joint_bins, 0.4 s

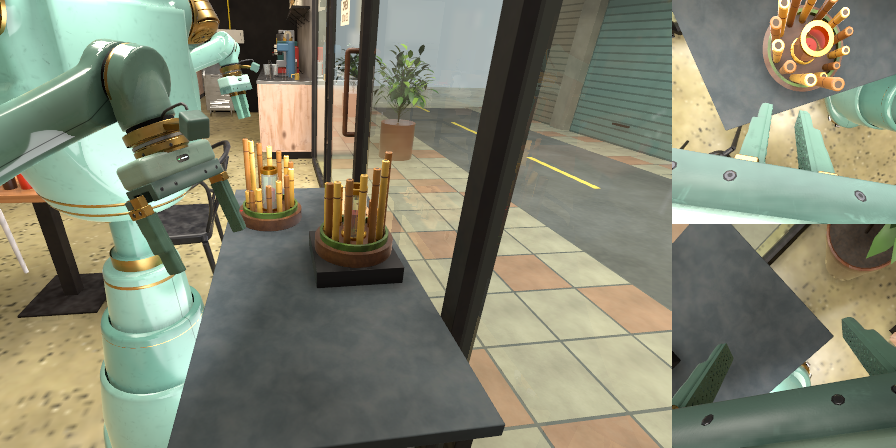R joints 32 42 -40 128 81 -126 98, 416 -216 333, 40 0 -91, 0 -100 0, 110. L joints -56 3 92 127 123 -128 -6, -46 526 343, 26 0 -97, 0 -100 0, 24. Torso joints 496. Base. Camera 721 -545 567, -33 84 -44, 93 38 3

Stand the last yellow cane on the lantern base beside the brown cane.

done
